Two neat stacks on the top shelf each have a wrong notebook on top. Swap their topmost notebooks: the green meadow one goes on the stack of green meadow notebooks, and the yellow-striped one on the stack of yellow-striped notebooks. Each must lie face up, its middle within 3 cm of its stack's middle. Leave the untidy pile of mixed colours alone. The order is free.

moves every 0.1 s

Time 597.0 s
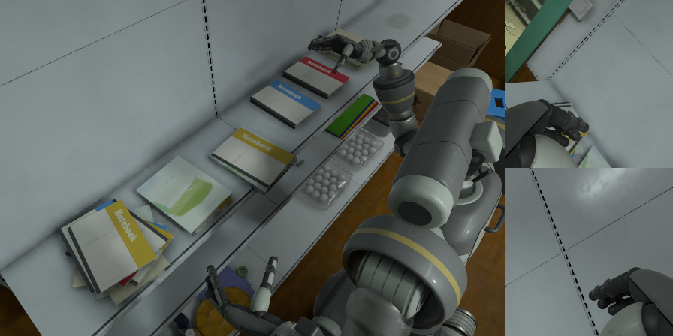C552 R550635458424519438437457565080t513490603i518589604m503590605r489590602l476588586e628703437 L497627301494513599597479509080t513510603i518411604m503411605r489410602l476412586e531695245

hold
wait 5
R500498500e503496498 L500499499e503499500
R502492499e511489499 L501494498e505494498
R503484497501500501500e517479500 L503486497501500501500e506487495
R503478497e518472500 L503480497e506481493
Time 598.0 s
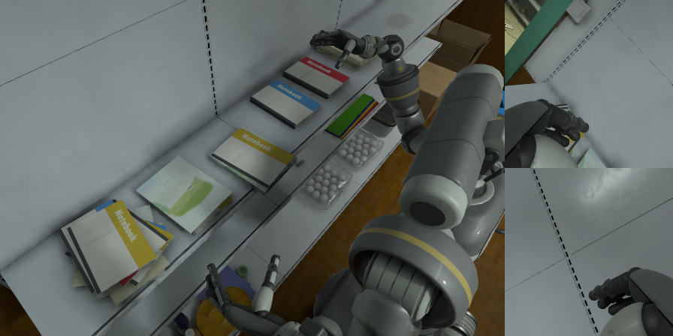C552 R551629457424519438437456564080t513490603i518589604m503590605r489590602l476588586e632698437 L498623300494512599598480509080t513510603i518411604m503411605r489410602l476412586e533692244

R502474499e516467500 L502475499e503475491
R500473500500500500500e514465500 L501473499500500500500e500471491
R499477500e511469498 L500477500e502475493
R499480500e509472497 L499479501e503477494
R499482501e508473496 L499480501e503478495
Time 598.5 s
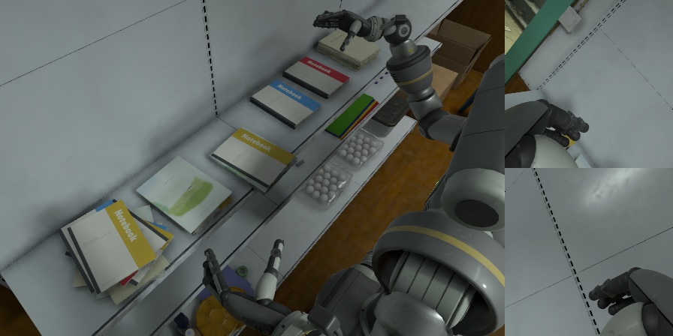C552 R551616457424519438437456564080t513490603i518589604m503590605r489590602l476588586e639680437 L498609300494512599598480509080t513510603i518411604m503411605r489410602l476412586e534678240

R500482501e507474496 L499481501e503479496
R499482501e506474497 L499481501e502479497
R498483501e506474497 L498481501e501479497
R498483502e506474497 L498482501499500499500e501479498
R499484501499500499500e507474497 L499483501e501480499
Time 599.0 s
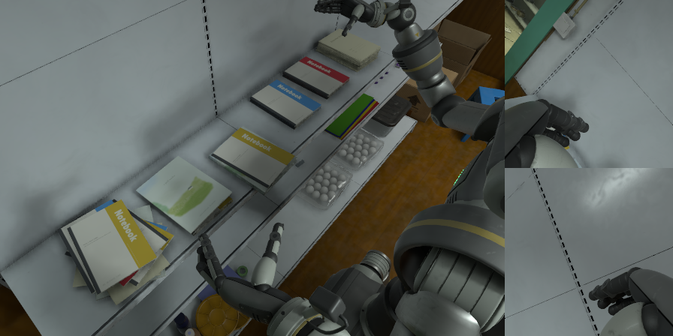C552 R551606457424519438437456564080t513490603i518589604m503590605r489590602l476588586e643665435 L498599300494513599597479509080t513510603i518411604m503411605r489410602l476412586e535666238

R499487501e508476497 L499485502e503484502
R499494502e507483497 L498492502e504491503
R499499501e505492499 Le502497503
hold
hold
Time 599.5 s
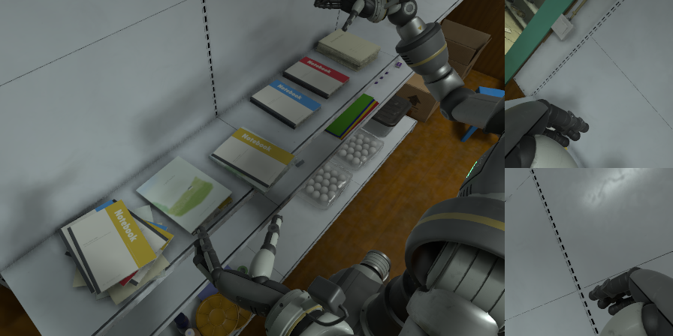C552 R550604458424519438437457565080t513490603i518589604m503590605r489590602l476588586e646658434 L497596301494513599597479509080t513510603i518411604m503411605r489410602l476412586e536662239

hold
hold
Rt502501500i500501500
Rt523515502i501505498m500505499r500502500
Rt545540494i502519490m500516497r499509496l499503498
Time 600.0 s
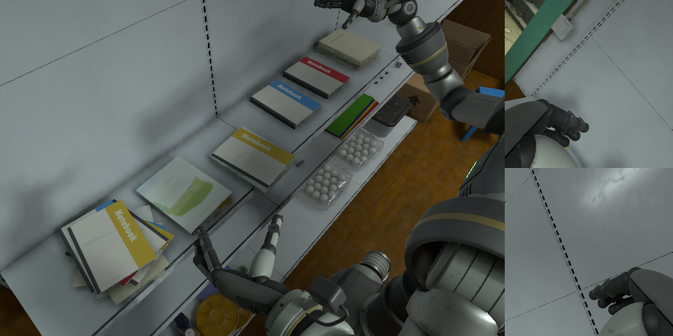C552 R550604458424519438437457565080t518492604i518590604m503590605r489590602l476588586e646658434 L497596301494513599597479509080t513510603i518411604m503411605r489410602l476412586e536661239

Rt548564478i504527482m500526491r498521490l496506496
Rt523577462i504524482m500531483r497523487l492512490
Rt493564463m500523484r497522483l491513488
Ri501505495m500513490l494508492
Rt488514492i500499500r499506494l497505495
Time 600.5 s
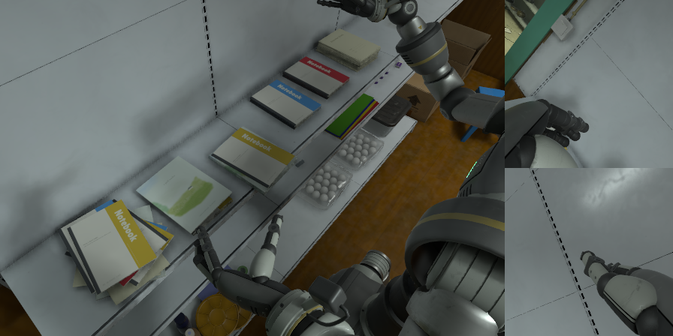C552 R550604458424519438437457565027t552583564i522618584m503628587r486620583l468601575e646658434 L497596301494513599597479509080t513510603i518411604m503411605r489410602l476412586e536661239

Rt495500501i495485512m500489509r499498502
Rt496486509i492459522m500448518r501471517l501489508
Rt487474510i493436519m501417496r504430509l506455513
Rt477464504i497437508m502424468r506419476l513434492
Rt473465495i500459499m502458461r505443459l512445469
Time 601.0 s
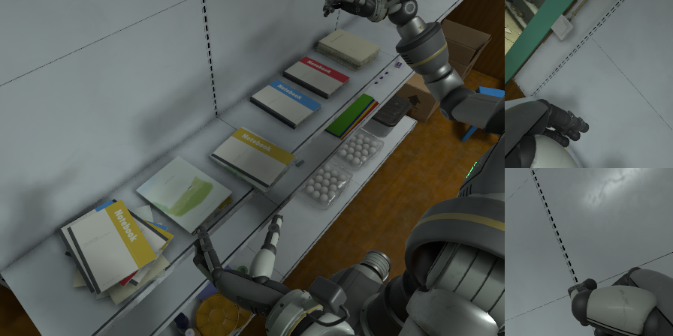C552 R550604457424519438437457565000t534557573i514551607m504541580r490542583l472544581e645658434 L497596301494513599597479509080t513510603i518411604m503411605r489410602l476412586e536661239

Ri500484498l511473466
Ri500495499m500498493l505496479
Rt496495499m500499495r500499494l501500493
Rt498498499i500497499r500500496l500500496
R499500500499500500500
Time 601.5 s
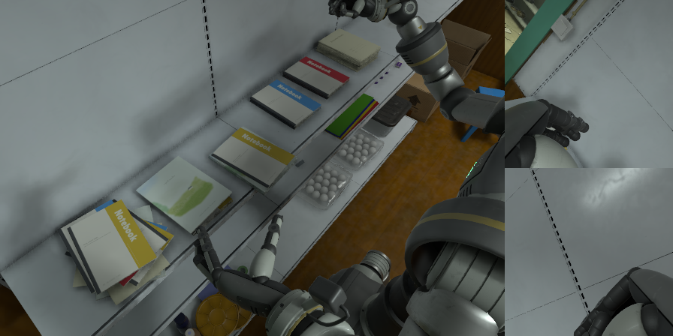C552 R550604457424519438437457565000t518538568i514541605m505536563r492534556l481532550e645658434 L497596301494513599597479509080t513510603i518411604m503411605r489410602l476412586e536661239

R498499498496499500500l500500499
R497499496493499501500
R495498495490498501500e501501499
R494498493487497501500e501500500
R493497492484496502500e500502499
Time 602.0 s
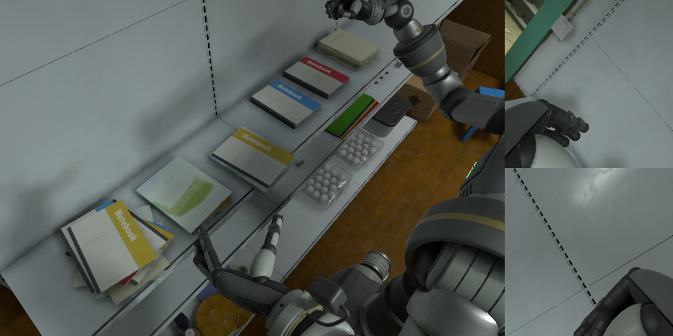C552 R548602455426506433435468569000t517538567i514541605m505536562r492534555l481533550e645658434 L497596301494513599597479509080t513510603i518411604m503411605r489410602l476412586e536661239

R492498491481496503500e499504498
R491498490477495503500e499504497
R491497490474494502500e499503497
R490497489472492502500e499503498
R490499489469491502500e499504497
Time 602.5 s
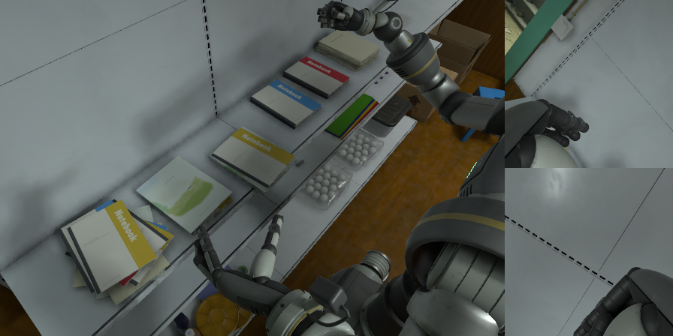C552 R543600449434473430428495570000t517538567i514541605m505536562r492534555l481533550e645660433 L497596301494513599597479509080t513510603i518411604m503411605r489410602l476412586e536661239

R489500490466491502500e499505496
R489501491464490502500e499506496
R489504491461489502500e499506496
R489507492459488501500
R488509493457487501500
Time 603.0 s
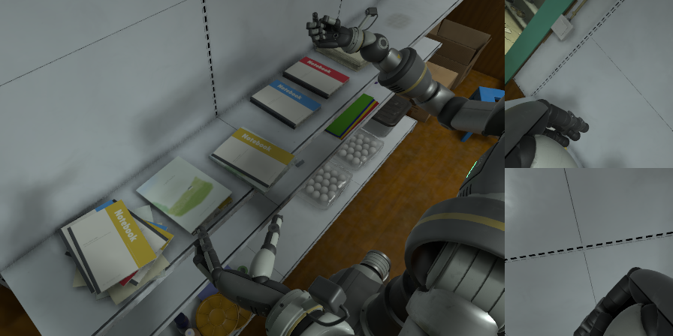C552 R537600445449424459415538537000t517538567i514541605m505536562r492534555l481533550e644663431 L497596301494513599597479509080t513510603i518411604m503411605r489410602l476412586e536661239

R488512494455486501500
R488517494454485500500
R488521494453485500500
R488525494451485500500
R488528492450486501500
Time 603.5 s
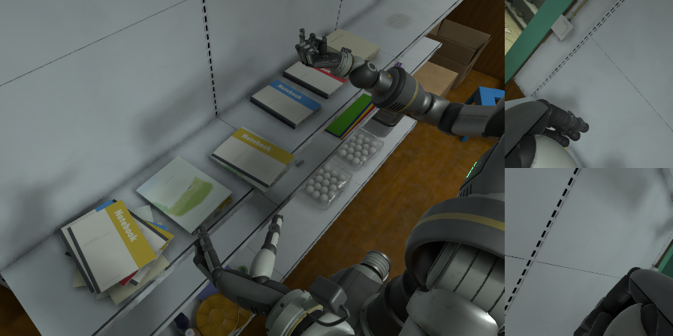C552 R531611444453415524413541472000t517538567i514541605m505536562r492534555l481533550e644666428 L497596301494513599597479509080t513510603i518411604m503411605r489410602l476412586e536661239

R488532490451486501500e498508493
R488536488451487500500e500506495
R489539486447487500500e500505495
R491541484449488500500e500506494
R493541482451490501500e501506494
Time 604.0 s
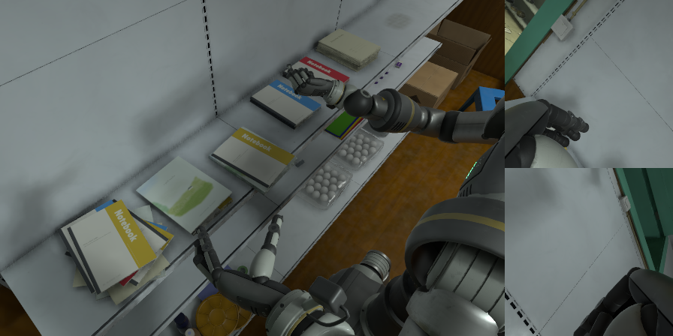C552 R525633438442464573424492435000t517538567i514541605m505536562r492534555l481533550e643670424 L497596301494513599597479509080t513510603i518411604m503411605r489410602l476412586e536661239

R494542479452492501500e500505495
R496540477454494500500e500505495
R498539476456495500500e501505495
R500538475458497500500e501504495
R502536475460498500500e501504495
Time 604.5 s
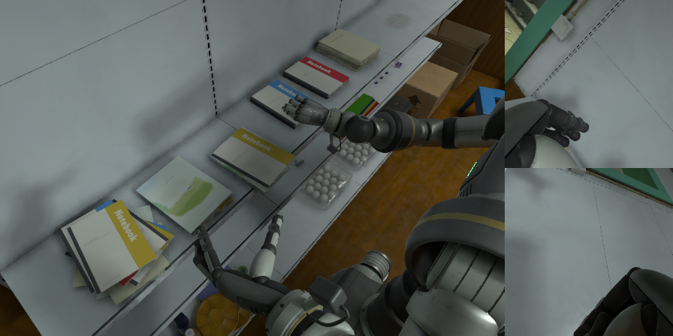C552 R523657425435528571430442458000t517538567i514541605m505536562r492534555l481533550e643673421 L497596301494513599597479509080t513510603i518411604m503411605r489410602l476412586e536661239

R503534475463499499500e501504495
R504531475466501499500e500504496
R505528477468502499500e500504496
R506525478471503499500e500503496
R506522480475503498500e500502497
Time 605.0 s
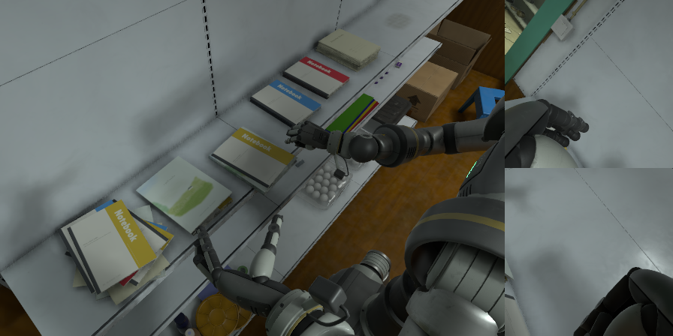C552 R526674411437565543429430501000t517538567i514541605m505536562r492534555l481533550e644676418 L497596301494513599597479509080t513510603i518411604m503411605r489410602l476412586e536661239

R506519482478503498500e500502497
R505516484481503499500e500502497
R505513487485503499500e500502498
R504510490488502499500e500501499
R503507492491502499500e500501499
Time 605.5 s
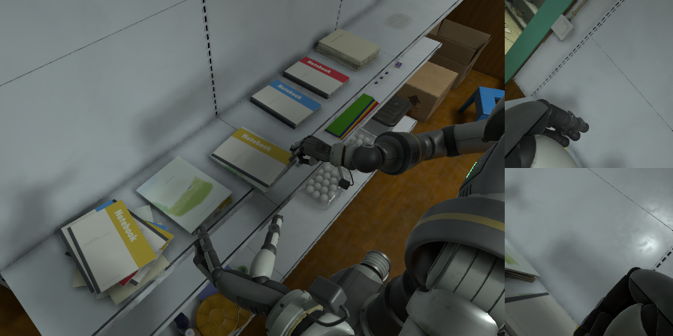C552 R528682403440576526428435524000t517538567i514541605m505536562r492534555l481533550e644677417 L497596301494513599597479509080t513510603i518411604m503411605r489410602l476412586e536661239

R502504495495501499500
R501503498
R500501500499500500500
hold
hold
hold
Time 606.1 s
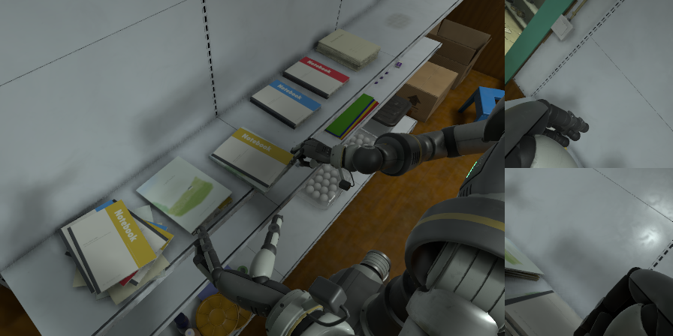C552 R529683402441578522428437528000t517538567i514541605m505536562r492534555l481533550e644677417 L497596301494513599597479509080t513510603i518411604m503411605r489410602l476412586e536661239

Lt515493502i501494498m500497500
Lt540468497i502483491m500486497r499494498l499499499
Lt550442483i503476485m500477493r498483492l496495497
Lt534424466i504474479m500471487r497478488l493490492
Lt502430462m500477487r497477484l492487488
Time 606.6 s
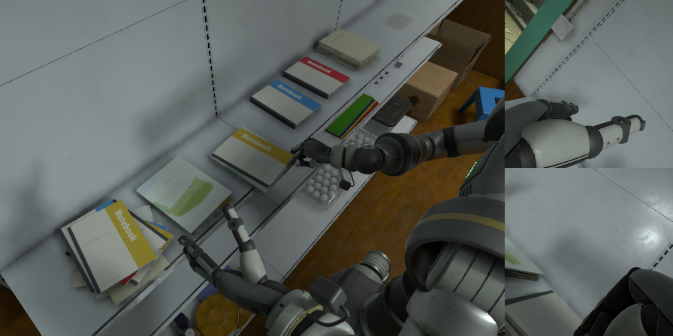C552 R529683402441578522428437528000t517538567i514541605m505536562r492534555l481533550e644677417 L497596301494513599597479509050t568447582i521386589m503383596r487392593l472407582e536661239

Lt485454473r498487491l493487487
Lt482478488i501497497m500493494r499492493l496495495
Lt491495500i497506506m500504503r499497497l498498497
Lt494510508i492532520m500538516r500518511l500507506
Lt490523511i493560522m501577503r503561512l505535514
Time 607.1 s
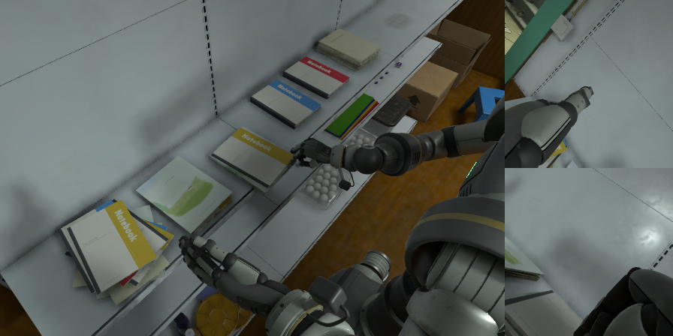C552 R529683402441578522428437528000t517538567i514541605m505536562r492534555l481533550e644677417 L497596301494513599597479509010t548420570i517399598m503395602r486390592l468404579e536661239

Lt481534507i496568513m502580471r506582484l511561497
Lt473537496i499546502m502551459r506565462l513560471
Lt479528494m501517470r503529459l505535462
Lt488515495i500507498m501502488r501505479l503509474
Lt493507498i500502499m500501495l503500493
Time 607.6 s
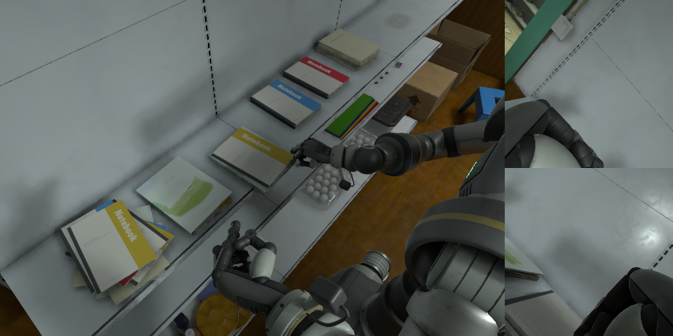C552 R529683402441578522428437528000t517538567i514541605m505536562r492534555l481533550e644677417 L497596301494513599597479509000t521461570i514457605m505463564r491466557l480468552e536661239

L499501501t497502498r500500497l501499497
L497505505498500501500t498501499
L495511510496501503500t499500499r500500499
L491520520492502507500t499500499
L486527528489503511500i500499501
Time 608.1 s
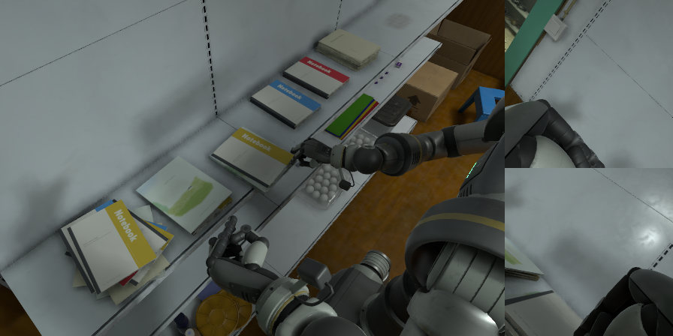C552 R529683402441578522428437528000t517538567i514541605m505536562r492534555l481533550e644677417 L495601306494519598598485509000t518463568i515461604m505464562r492466555l481467550e537663240

L484531531488503513500
L484532531487503513500
L487533531487503513500
L489534531487503513500
L490533530487503513500
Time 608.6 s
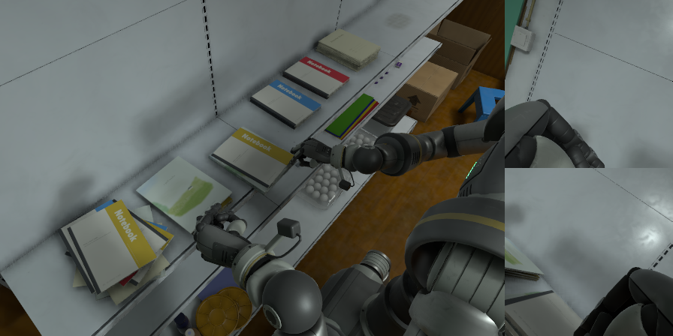C552 R529683402441578522428437528000t517538567i514541605m505536562r492534555l481533550e644677417 L487620323493541591599511503000t518463568i515460605m505464562r492466555l481467550e540667241

L491533529488503512500
L491533528488503512500
L492533527487503513500
L493533527487503513500
L493533526487503513500
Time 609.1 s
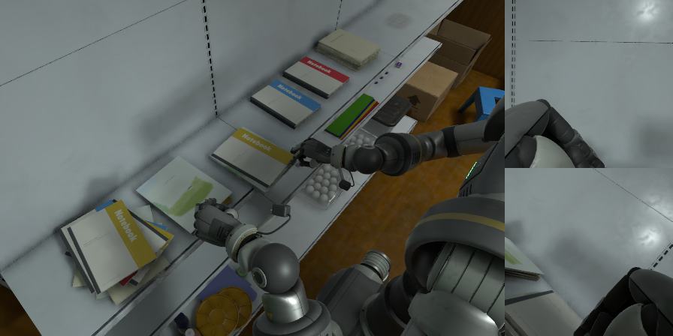C552 R529683402441578522428437528000t517538567i514541605m505536562r492534555l481533550e644677417 L482641340485561578593536489000t518463568i515460605m505464562r492466555l481467550e539668243

L494533525487503513500
L496533525487503512500
L497534524487503512500
L497534523488504513500
L498533522488504513500
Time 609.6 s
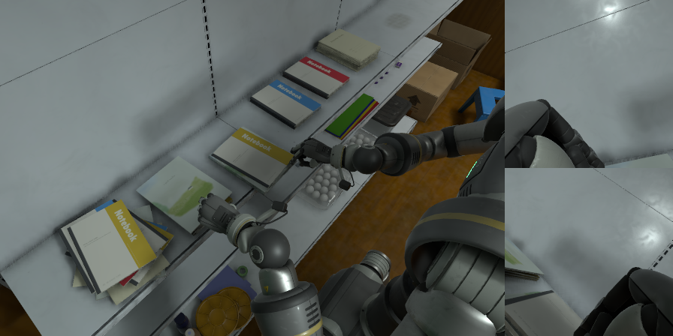C552 R529683402441578522428437528000t517538567i514541605m505536562r492534555l481533550e644677417 L479660352473573562580553472000t518463568i515460605m505464562r492466555l481467550e537672250

L500533522487503513500
L501534521487503513500
L501534520487503512500e502509514
L502533519488503512500e502509514
L503531517489503511500
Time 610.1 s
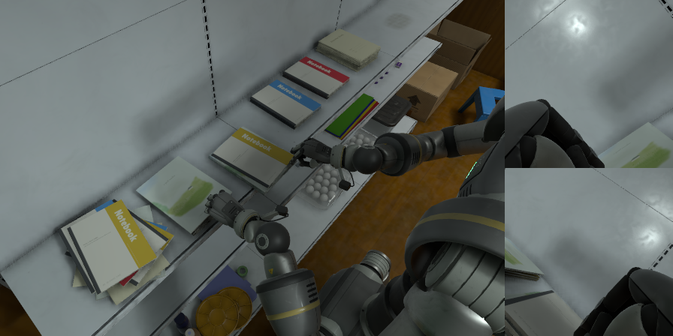C552 R529683402441578522428437528000t517538567i514541605m505536562r492534555l481533550e644677417 L479679363458578546564562454000t518463568i515460605m505464562r492466555l481467550e538678259

L502523512491502508500
L502514507495502505500
L501506503498501503500
hold
L500500500
hold
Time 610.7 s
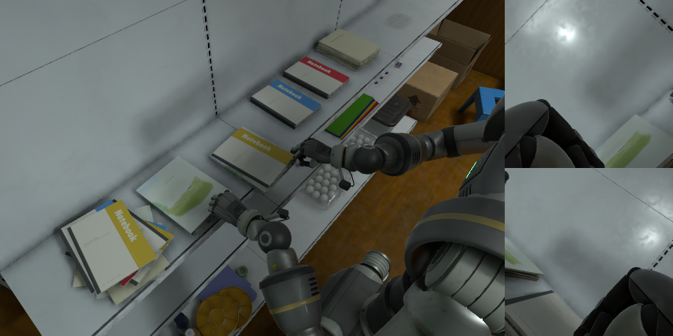C552 R529683402441578522428437528000t517538567i514541605m505536562r492534555l481533550e644677417 L480684366453578541558563448000t518463568i515460605m505464562r492466555l481467550e540680262

L499500500
R495500504 L494500504
R487500509500500499500 L486500509500500499500
R474500516 L474500518499500499500
R463501522500499499500e469491508 L463501525499500499500
